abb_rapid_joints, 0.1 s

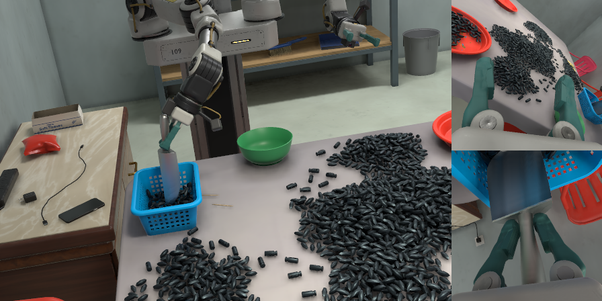R joints -39 92 -73 49 -140 -64 -85, 629 -168 159, 17 -62 -77, 98 6 17, 16. L joints 130 59 41 139 86 51 14, 288 425 232, 99 10 -8, 12 -93 36, 72. Torso joints 643. Camera 1940 -99 717, -91 5 -42, 11 99 -13
T_ROB_R: MoveAbsJ [-39.0,91.6,-73.5,49.2,-140.1,-64.2,-85.0], vmax, fine, tool0;
T_ROB_R: g_MoveTo 15.8;
T_ROB_L: MoveAbsJ [129.8,59.3,40.7,139.4,85.9,50.6,13.7], vmax, fine, tool0;
T_ROB_L: g_MoveTo 72.0;
Set_torso [642.5];

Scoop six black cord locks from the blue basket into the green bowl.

T_ROB_R: MoveAbsJ [-36.9,87.4,-69.6,52.3,-136.5,-62.2,-91.7], vmax, fine, tool0;
T_ROB_R: g_MoveTo 0.0;
T_ROB_L: MoveAbsJ [129.8,59.2,40.7,139.5,86.0,50.5,13.7], vmax, fine, tool0;
